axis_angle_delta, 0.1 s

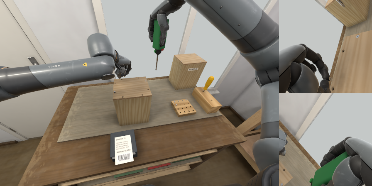R 581 -146 447, 2 -2 -100, 96 29 1, 35, tips 10 21 123, 26 70 124, 6 74 124, -15 75 121. L 599 11 275, 24 13 -96, -76 64 -10, 0, tips 17 -38 108, 24 -52 110, 6 -44 65, -13 -42 58. Base. Head -8 43. Camera 133 -11 574, 73 -10 -68, -14 -99 0

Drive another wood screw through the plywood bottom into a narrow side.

right position: 0.0 0.0 0.1; rotation: -0.78 -0.63 -0.02 0.1; gripper: 2.0; thumb: 0.9 4.7 -2.1; index: -0.2 -2.6 -1.0; middle: 0.0 -1.6 -0.5; ring: 0.1 -0.7 -0.1
left position: -0.1 0.0 0.3; rotation: -0.86 0.41 0.31 0.8; thumb: 0.1 -0.5 -0.2; index: 0.0 0.5 -0.3; middle: 0.0 0.0 0.0; ring: 0.0 0.1 0.1
base: 0.0 0.0 0.0
